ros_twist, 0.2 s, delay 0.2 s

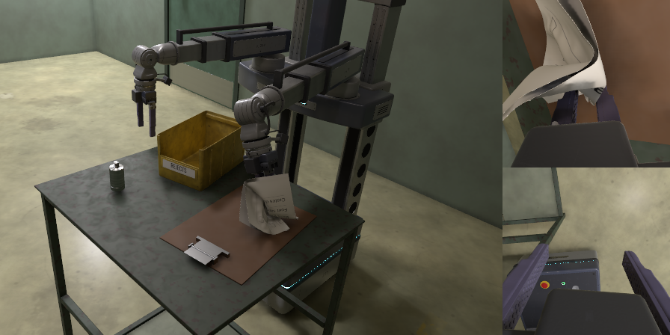R 608 -202 7, 0 0 -100, -17 -98 0, 80. L 667 405 29, 0 42 -91, -1 -91 -42, 17. Camera 1398 955 623, -67 -58 -47, -68 72 9

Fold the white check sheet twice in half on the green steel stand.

right_twist: {linear: {x: 0.000, y: 0.000, z: 0.000}, angular: {x: 0.00, y: 0.00, z: 0.00}}
right_gripper: {position: 0.080}
left_twist: {linear: {x: 0.000, y: 0.000, z: 0.000}, angular: {x: 0.00, y: 0.00, z: 0.00}}
left_gripper: {position: 0.028}
